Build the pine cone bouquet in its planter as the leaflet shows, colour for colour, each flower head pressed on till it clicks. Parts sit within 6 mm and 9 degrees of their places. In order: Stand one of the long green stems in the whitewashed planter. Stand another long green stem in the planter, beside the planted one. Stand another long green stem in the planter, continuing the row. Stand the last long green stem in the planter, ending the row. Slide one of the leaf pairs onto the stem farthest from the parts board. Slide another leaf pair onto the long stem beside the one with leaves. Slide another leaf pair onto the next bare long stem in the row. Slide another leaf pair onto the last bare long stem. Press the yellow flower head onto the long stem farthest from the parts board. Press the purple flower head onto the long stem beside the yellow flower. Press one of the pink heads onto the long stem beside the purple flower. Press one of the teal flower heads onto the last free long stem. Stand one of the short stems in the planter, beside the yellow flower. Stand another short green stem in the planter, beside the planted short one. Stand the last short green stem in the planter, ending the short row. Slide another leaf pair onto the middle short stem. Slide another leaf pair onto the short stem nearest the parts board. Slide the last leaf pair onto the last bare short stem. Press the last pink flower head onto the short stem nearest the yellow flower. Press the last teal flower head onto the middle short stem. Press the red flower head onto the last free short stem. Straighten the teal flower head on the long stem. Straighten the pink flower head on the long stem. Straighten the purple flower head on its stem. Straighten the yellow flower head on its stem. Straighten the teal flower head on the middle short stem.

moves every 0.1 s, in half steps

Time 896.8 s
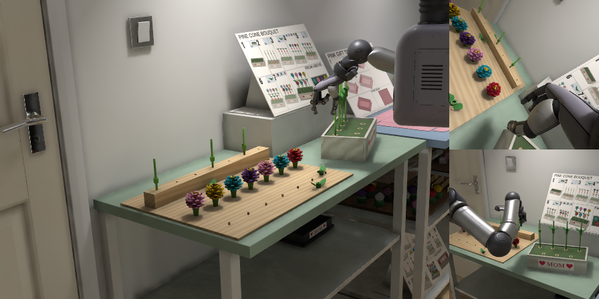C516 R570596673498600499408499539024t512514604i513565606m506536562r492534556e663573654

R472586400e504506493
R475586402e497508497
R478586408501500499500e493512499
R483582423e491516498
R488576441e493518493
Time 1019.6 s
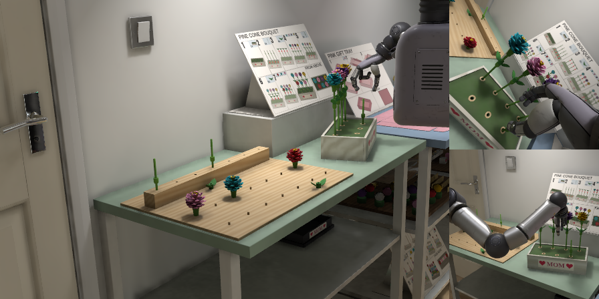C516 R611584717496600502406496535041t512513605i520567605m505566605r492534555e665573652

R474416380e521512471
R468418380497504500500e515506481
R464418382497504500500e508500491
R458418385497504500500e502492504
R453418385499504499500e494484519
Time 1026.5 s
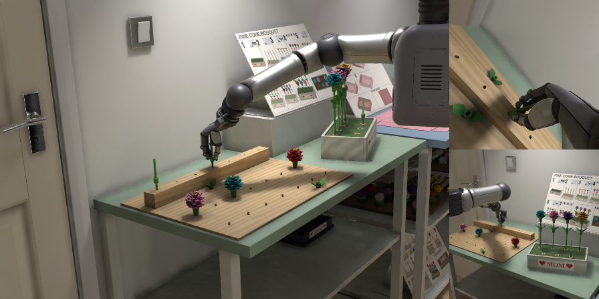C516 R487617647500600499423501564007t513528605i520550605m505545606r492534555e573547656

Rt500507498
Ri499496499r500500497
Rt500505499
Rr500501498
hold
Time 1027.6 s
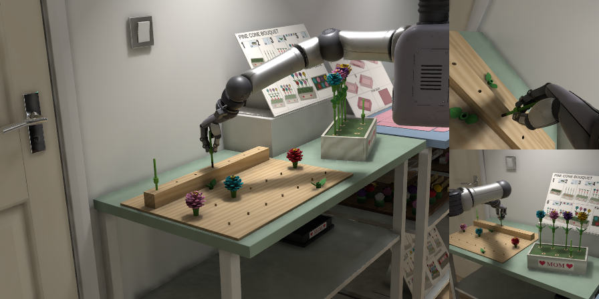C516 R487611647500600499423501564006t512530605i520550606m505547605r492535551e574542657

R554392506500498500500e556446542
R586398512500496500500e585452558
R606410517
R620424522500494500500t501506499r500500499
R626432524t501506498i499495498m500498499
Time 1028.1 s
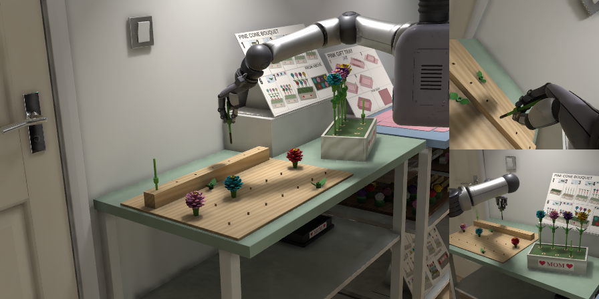C516 R503590651499600500421500562006t512530605i520550606m505547605r492535551e591532668

R630440528500494497500
R631444531500494497500
R632448535500492497500i499496499r500500499
R631452540499490499500
R631456542499490499500
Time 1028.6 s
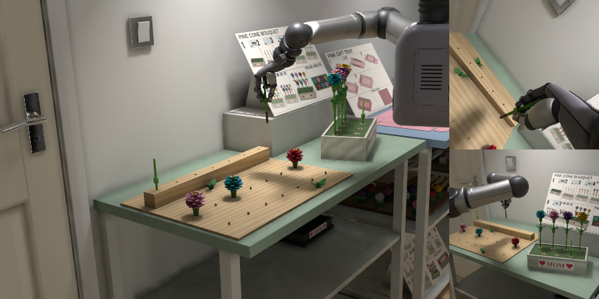C516 R530578658500600500419500558006t512530604i520550606m505546605r492535550e619532675

R630458547499488499500
R630460549500488497500
R629462554500488497500
R628466558501488499500
R628470561500488500500e613574443
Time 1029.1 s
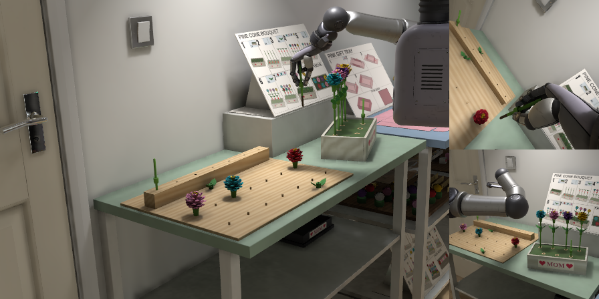C516 R557570669500600499414500551006t512530604i520550606m505546605r492535549e649545671

R627474565499488499500e601566438
R626478570500488497500
R623480575500488497500
R619486577500488497500
R616494583499490499500
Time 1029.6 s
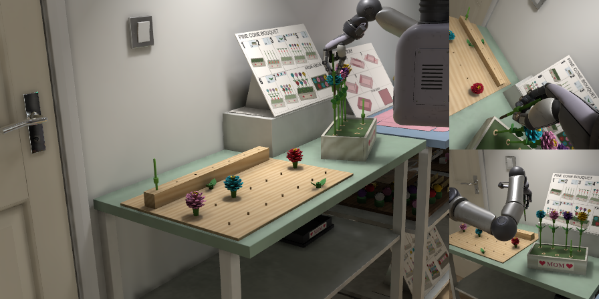C516 R580565683500600499410500544006t512530604i520550606m505546605r492535549e666558659

R614504586500490500500
R607516590500492500500
R599528594501492499500
R586548596
R570568592501494499500e500514494
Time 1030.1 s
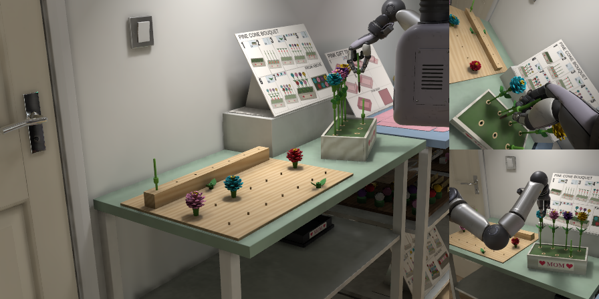C516 R602568702500600498407500538006t512530604i520550606m505546605r492535549e671562652

R546594581
R522608565501496499500
R502608545
R490598529501498499500t502506499i499494498m500499500
R485576514
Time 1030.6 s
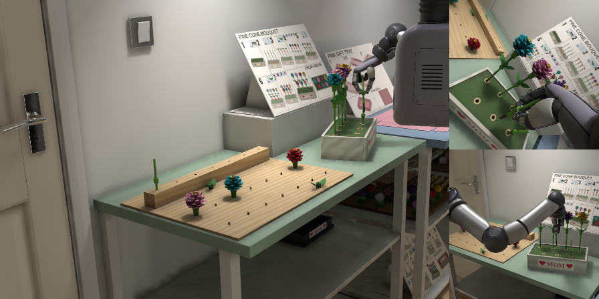C516 R609589717500600498406501535006t512530604i520550606m505547605r492535549e671565652

R486554506e493512502
R490530502
hold
hold
hold
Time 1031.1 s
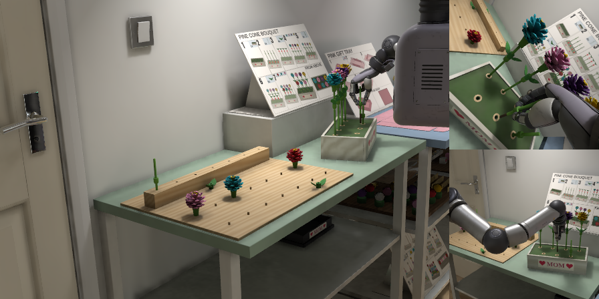C516 R608597718501600499406501535006t513530605i520550605m505547605r492535549e670566652

hold
hold
hold
R496500499
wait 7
R500512497499500504500
R503526497497500506500
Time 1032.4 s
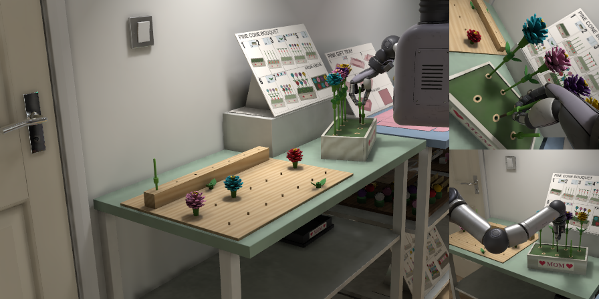C516 R607597718500600499406500535006t513530605i520550605m505547605r492535549e670567652

R503538497
R501540499
R499540499
R499536499
R499530499
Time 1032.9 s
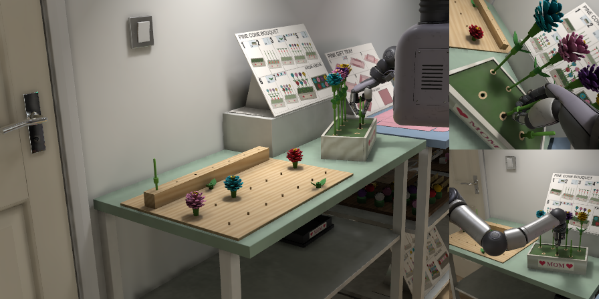C516 R608605718498600497406499535006t513530605i520550605m505547605r492535549e670568651

R499526499
R499522499e497510497
R499518499e496512499
hold
hold
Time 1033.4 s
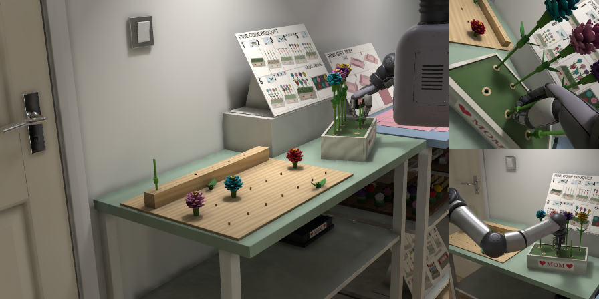C516 R608610718498600497406499535006t513530605i520550605m505547605r492535549e670570650

hold
hold
Rt500503499i500497499
Rt500501500i500499500m500499500
Rt500498500i500502500m500502500
Rt500497500i500503500m500503500
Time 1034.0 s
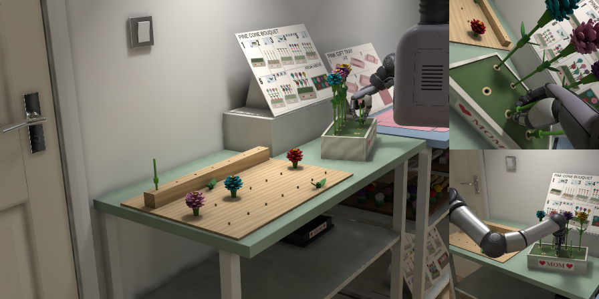C516 R608610718498600498406499535008t513529605i520551606m505547605r492535549e670570650

Rt500496500i500504500m500505500
Rt500493500i500507500m500509500r500500502
Ri500504500m500507500r500499504
Rt500497500r500499504
Rr500500503
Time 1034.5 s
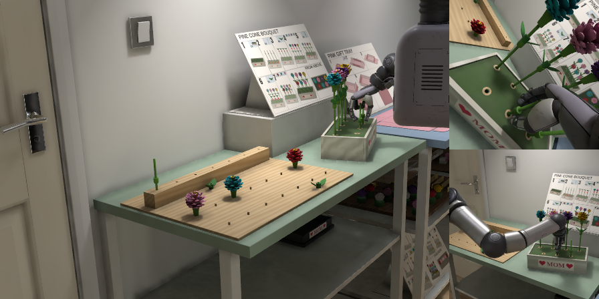C516 R608610718498600498406499535022t512522605i520557606m505556605r492534552e670570650

Rr500500502
Rr500500502
hold
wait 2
R499480499
R499460499
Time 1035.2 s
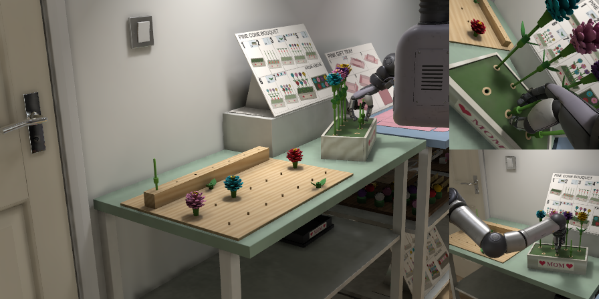C516 R608610718498600498406499535022t512522605i520557606m505556605r492534555e670570650

R499430499
R498412493
R498406472e510488495
R500416443e519498479
R500446416e529514456
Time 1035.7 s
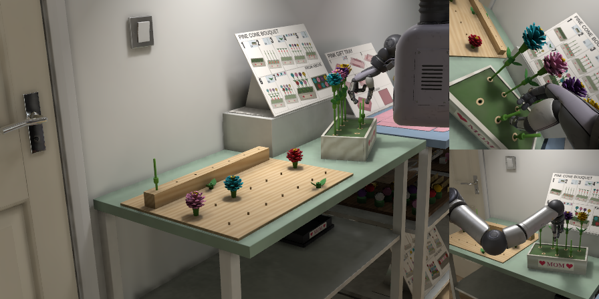C516 R608594715498600498406499535022t512522605i520557606m505556605r492534555e671567650

R497476401e534520444
R493498403e531522442
R491506414
R489504434
R492502452
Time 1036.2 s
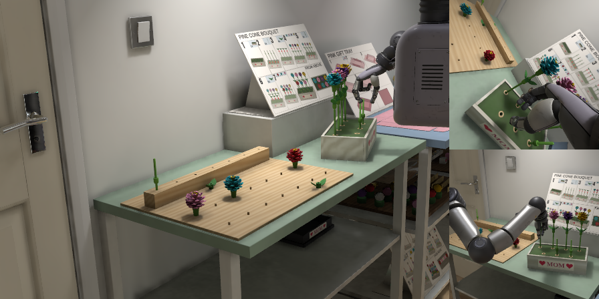C516 R607591697498600498406499535022t512522605i520557606m505556605r492534555e678571639

R496498472
hold
hold
hold
B500501500
B503509503
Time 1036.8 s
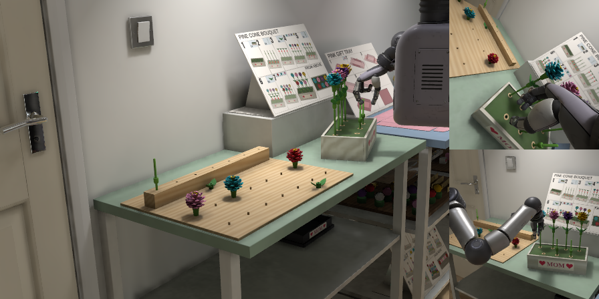C516 R607591693498600498406499535022t512522605i520557606m505556605r492534555e679571637

B507523508
B511538513
R490496491 B514549517
B515553518
B514549517
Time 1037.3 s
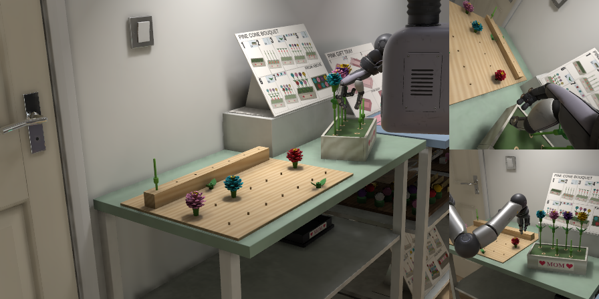C516 R588591676498600498405499531022t512522605i520557606m505556605r492534555e663571623

B511538513
B507523508
hold
hold
hold
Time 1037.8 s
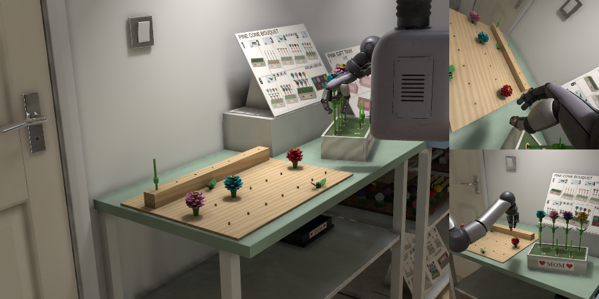C516 R579591666498600497404499528022t512522605i520557606m505556605r492534555e654571616

hold
hold
hold
hold
hold
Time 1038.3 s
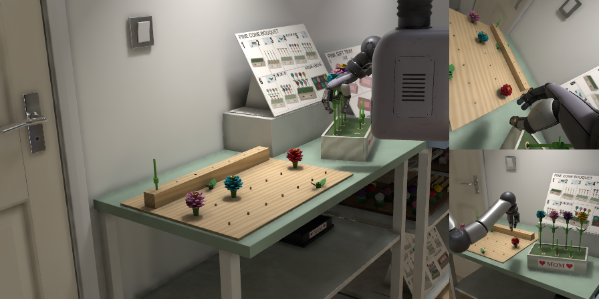C516 R579591666498600497404499528022t512522605i520557606m505556605r492534555e654571616

R499502499
R497514497e500516500
R497534497e500534500
R499550499e500550500
R499556499e500556500
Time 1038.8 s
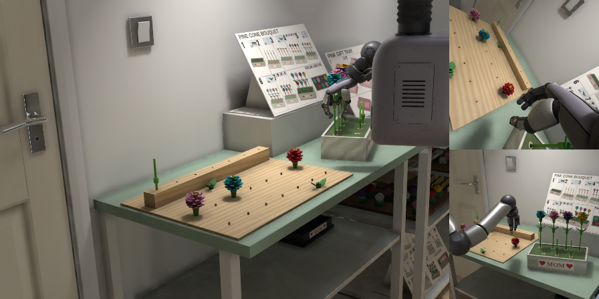C516 R579595666498600497404499528022t512522605i520557606m505556605r492534555e654575616

R499552499e499556501
R499538499e499544501
hold
hold
hold
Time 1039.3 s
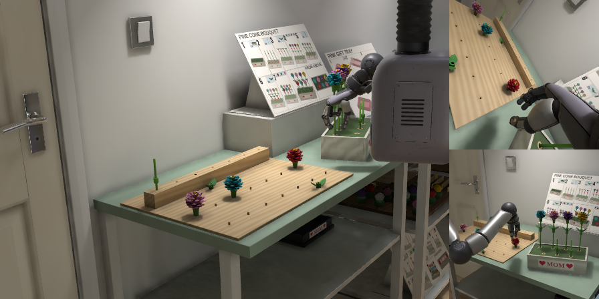C516 R579603667498600497404499528022t512522605i520557606m505556605r492534555e654583616

hold
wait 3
R487482494t500493500i500507500m500507500
R474464487500502500500t500490500i500510500m500510500
R448446475
R421440462500504500500
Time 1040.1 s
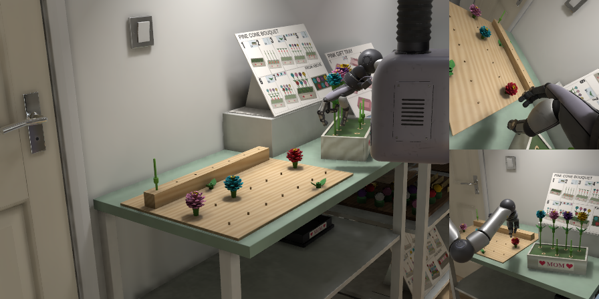C516 R576599665498600497404499529039t512514605i520566606m505565605r492534555e653581618

R400440450501506499500
R386446444501506499500e453464573
R381452441501508499500
R378458442500508500500
R376464440500510500500
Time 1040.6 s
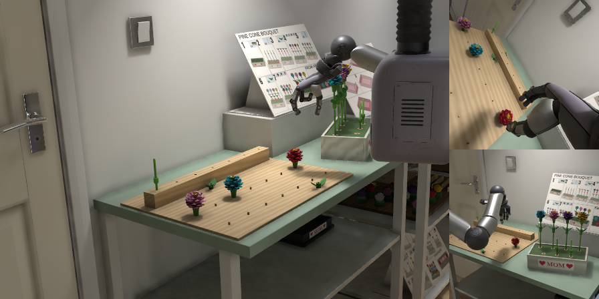C516 R554588654499600498406500533042t512512605i520567606m505566605r492534555e643573633

R375468439500512500500
R375472439501514501500
R375476439501514501500
R375480439501514501500
R373484438501516501500
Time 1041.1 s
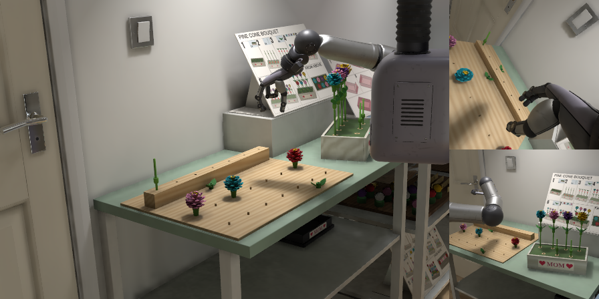C516 R528582642499600499409500542042t512512605i520567606m505566605r492534555e621557648

R373488438500516500500
R372490436500516500500
R375494436500516500500
R375498436501516501500
R375502436501514501500
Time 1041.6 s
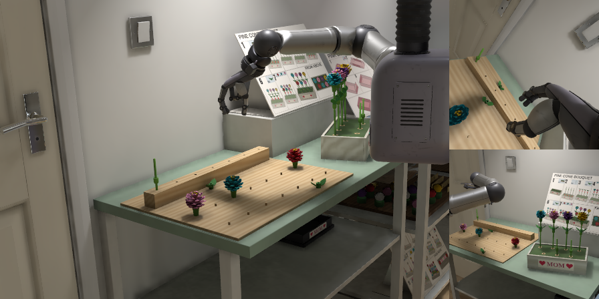C516 R502581629500600499415501552042t512512605i520567606m505566605r492534555e591540649

R375506436501514501500e357466453
R375510436501512501500
R376514437501512501500
R376520437501510501500
R378526439501508501500
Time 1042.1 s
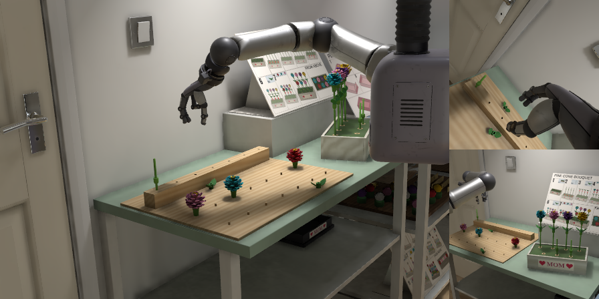C516 R476583616500600499420500560042t512512605i520567606m505566605r492534555e563534636

R381534441500506500500
R388542445500504500500e399536409
R408550453501504501500
R432558466
R462556479501502501500
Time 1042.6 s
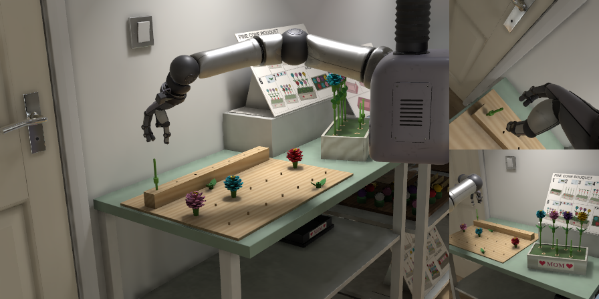C516 R454593605501600500422501563042t512512605i520567606m505566605r492534555e543540618

R483548492
R497530497
hold
R501504499
hold
